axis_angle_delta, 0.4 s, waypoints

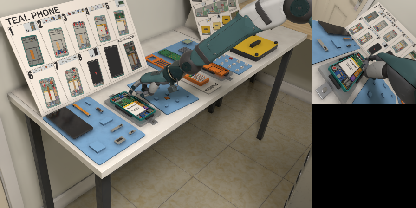R 76 -702 840, 0 -15 -99, 0 -99 15, 0, tips 33 78 95, 29 110 122, 6 41 64. Base. Camera 920 -237 1507, -73 -37 -58, -49 87 7

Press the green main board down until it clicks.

position: -0.9 2.0 -2.0; rotation: -0.70 0.11 -0.70 1.1; thumb: 0.0 0.1 0.0; index: 0.0 0.0 0.0; middle: 0.0 0.0 0.1
base: 0.0 0.0 0.0
